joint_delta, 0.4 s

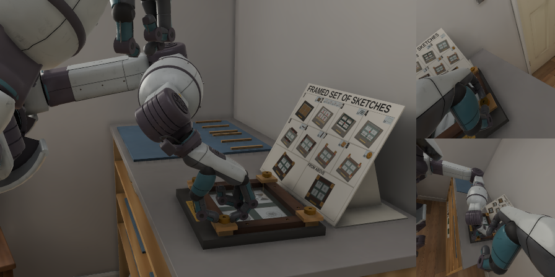R joints 140 98 -44 120 132 -103 -4, 342 -444 383, 0 0 -100, 71 71 0, 16, tips 24 32 133, 26 84 135, 8 55 93. L joints 137 -6 -94 109 61 -90 103, 528 -336 42, 2 1 -100, -97 24 -1, 8, tips 24 -37 132, 26 -77 135, 9 -54 81. Torso joints 280. Base. Camera 167 -1109 427, 38 89 -24, 92 -39 0

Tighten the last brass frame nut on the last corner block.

R500501499500500500499501t500500500m500500500 L468596508516533783055492t501494497i501508497m500498497 T501 B500500500
